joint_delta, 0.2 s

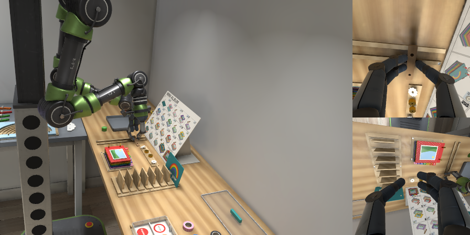R joints -16 -24 134 -28 -109 -91, 301 -174 1036, 1 25 -97, -15 96 24, 25, tips 0 -22 146, 12 20 147, -12 21 147. L joints -14 -14 90 -16 -37 -156, 410 156 826, 1 0 -100, 100 1 1, 16, tips 0 18 146, 12 -16 146, -12 -16 147. Torso joints 803. Base. Camera -90 -1306 1629, 42 82 -39, 91 -40 12

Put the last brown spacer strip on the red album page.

R500500500500500500501t500500500i500500500m500500500 L500500499499501501498t500497500i500502500m500502500 B500500500
